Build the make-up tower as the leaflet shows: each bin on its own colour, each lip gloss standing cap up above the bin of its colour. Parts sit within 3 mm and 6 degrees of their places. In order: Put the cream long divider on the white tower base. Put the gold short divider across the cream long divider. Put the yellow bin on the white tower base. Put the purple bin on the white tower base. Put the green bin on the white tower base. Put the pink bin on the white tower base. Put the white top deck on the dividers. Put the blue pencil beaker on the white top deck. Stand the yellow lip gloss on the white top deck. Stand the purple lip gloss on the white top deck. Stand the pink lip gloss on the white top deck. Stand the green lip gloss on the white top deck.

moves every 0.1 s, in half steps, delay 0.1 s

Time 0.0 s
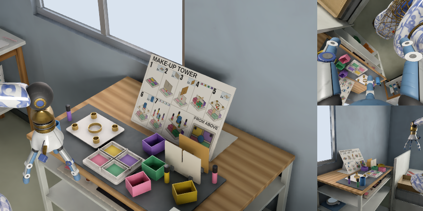C535 R415750525500600500411500545142t500418647i571541647m429541647e337676506

hold
B503497500
B510491500
B520481500
B529472500
B537465500
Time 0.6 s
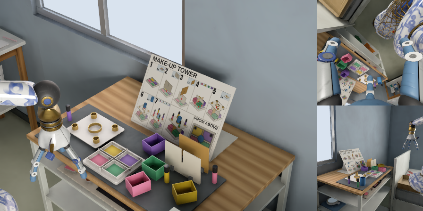C535 R422749528501600500411501545142t500418647i571541647m429541647e342676508

B542460500
B545457500
B546456500
B545457500
B541461500
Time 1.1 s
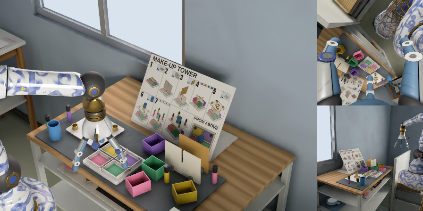C535 R452750538500600500411500545142t500418647i571541647m429541647e370676517

B535467499
B527475499
B518484500
B508493500
hold
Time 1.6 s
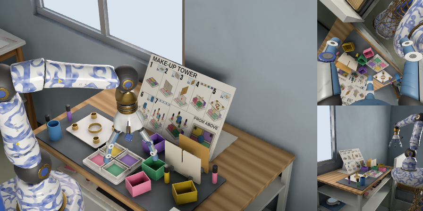C535 R471750545500600500411500545142t500418647i571541647m429541647e391676525

hold
hold
hold
hold
hold
R517512520500520500500t500505500i495497500m505497500
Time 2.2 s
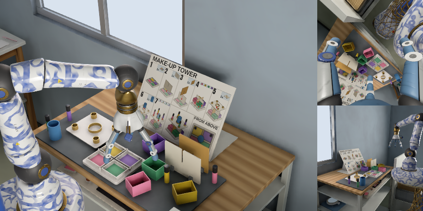C535 R470750545501600500411500545142t500418647i571541647m429541647e392676525

R534524543500540500500t500511500i491495500m509495500
R551538562500556500500t500512500i490494500m510494500
R559546571500566500500t500510500i491495500m509495500
R562552577500572500500t500507500i491495500m509495500
R563554578501574499500t500505500i491495500m509495500
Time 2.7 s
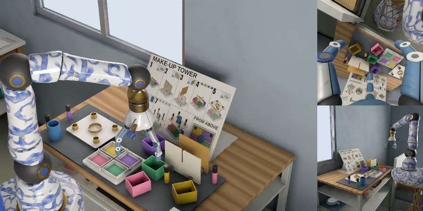C535 R480757556500600500433500574123t500431647i560535647m440535647e403675539

R563554578501574499500t500505500i491495500m509495500
R562554577501574499500t500506500i491495500m509495500
R562556577500572497500t500507500i491494500m509495500
R562558577500572497500t500508500i491494500m509494500
R562558577501572499500t500508500i490494500m510494500
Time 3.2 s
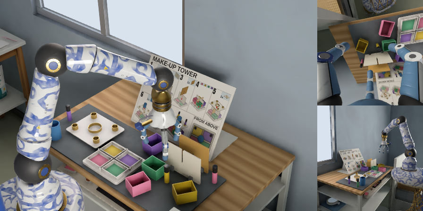C535 R497772578500600499499501600094t500441647i546526647m454527647e424683566

R562560577501572499500t500508500i490494500m510494500
R562562574501570499500t500508500i490494500m510494500
R559562571501568499500t500508500i489494500m511494500
R546556558503554497500t500510500i489494500m511494500e539562557
R532546541501538496500t500512500i490495500m510494500e525548540
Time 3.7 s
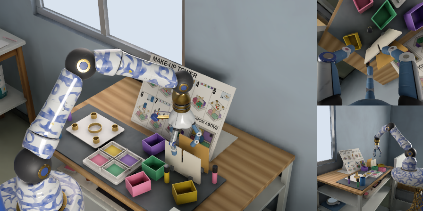C535 R512787595499600499553501585067t500452647i533519647m467519647e437697581

R515526521500520497500t500512499i495497499m505497499
Rt500513499i496498499m504498499
R500500500t500504499i494497498m506497498
Rt500511497i483490493m517490493
Rt500503500i500500501m500500501
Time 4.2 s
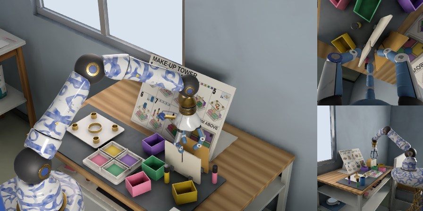C535 R516793600500600499567500574039t500468646i522513646m478513646e440704587

R500502500t500503501i502501502m498501502
R500516497t500501502i502501504m498501504
R499530496t500503501i498499501m502499501
R499538496t500505500i496497500m504497500
R500536497t500505500i495497500m505497500
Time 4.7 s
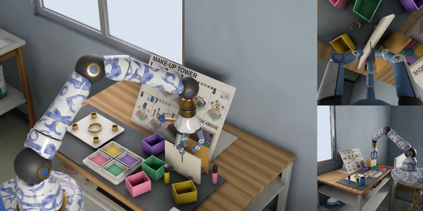C535 R516797600500600500567500574028t500474647i518510647m482510647e441705587

R500526497503502500500t500505500i495497500m505497500
R500516497t500505500i495497500m505497500
R499506499500500500500t500505500i495497500m505497500
Rt500505500i495497500m505497500
Rt500505500i495497500m505497500
